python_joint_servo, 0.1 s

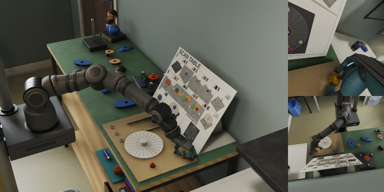R joints 13 74 -64 59 68 41 -9, 520 -441 6, 1 0 -100, 51 -86 0, 19, tips 13 18 90, 14 62 91, 5 37 62. Torso joints 517. Base. Camera -102 -1350 1037, 36 75 -56, 90 -44 0
arm.servo_j([0.235, 1.294, -1.121, 1.027, 1.195, 0.710, -0.159])
arm.gripper.move(0.019)
arm.move_thumb(0.013, 0.018, 0.090)
arm.move_index(0.014, 0.062, 0.091)
arm.move_middle(0.005, 0.037, 0.062)
torso.move(0.517)
base.move(0.000, 0.000, 0.000)

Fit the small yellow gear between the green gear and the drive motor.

arm.servo_j([0.234, 1.294, -1.120, 1.030, 1.196, 0.708, -0.160])
